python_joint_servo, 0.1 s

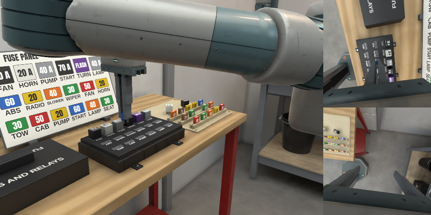R joints -4 119 24 116 -56 93 -146, 412 -440 1155, 0 0 -100, 0 -100 0, 128. L joints 106 60 -99 122 -81 90 -26, 496 308 969, 0 0 -100, 100 2 0, 7. Torso joints 648. Base. Camera -34 766 1212, 62 -72 -31, -76 -65 1
right.servo_j([-0.077, 2.078, 0.426, 2.026, -0.971, 1.617, -2.541])
right.gripper.move(0.128)
left.servo_j([1.844, 1.039, -1.723, 2.134, -1.406, 1.565, -0.462])
left.gripper.move(0.007)
torso.move(0.648)
base.move(0.000, 0.000, 0.000)

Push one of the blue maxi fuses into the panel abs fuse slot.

right.servo_j([-0.078, 2.079, 0.426, 2.026, -0.972, 1.616, -2.541])
left.servo_j([1.834, 1.139, -1.748, 2.099, -1.445, 1.572, -0.595])
left.gripper.move(0.000)
